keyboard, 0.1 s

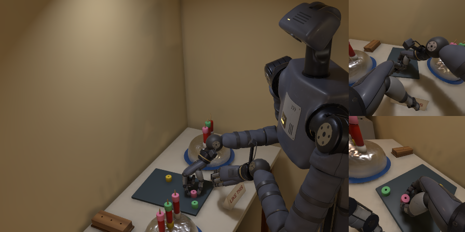R 2 1074 1310, 2 91 -41, -100 0 -4, 13, tips 15 27 124, 15 65 125, 7 44 73, -10 40 66, -21 39 60. L 147 981 1287, 7 75 66, 99 0 -11, 96, tips 15 12 123, 21 -106 124, 4 -106 125, -13 -107 122, -28 -104 102. Camera 1907, -3 48 88, 100 7 0

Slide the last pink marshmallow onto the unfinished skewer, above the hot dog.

R> d1 r16 w1 x13 thumb 0 1 0 little 1 0 -1
